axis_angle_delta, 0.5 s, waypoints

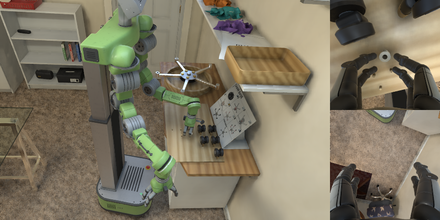R 326 -512 974, 0 0 -100, 86 52 0, 126, tips 18 -74 147, 18 74 147, -18 74 147, -18 -74 147. L 427 75 822, 0 0 -100, -15 -99 0, 37, tips 19 27 146, 18 -26 146, -18 -26 147, -18 26 147. Base. Camera 368 -1068 1978, -8 75 -65, 98 16 7

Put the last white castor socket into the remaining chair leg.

right position: 0.0 0.0 0.0
left position: 0.0 0.0 -0.3; rotation: -0.49 -0.85 -0.20 0.1; gripper: 2.2; thumb: 0.0 -1.0 0.0; index: 0.0 1.0 0.0; middle: 0.0 1.1 0.0; ring: 0.0 -1.2 0.0
base: 0.0 0.0 0.0
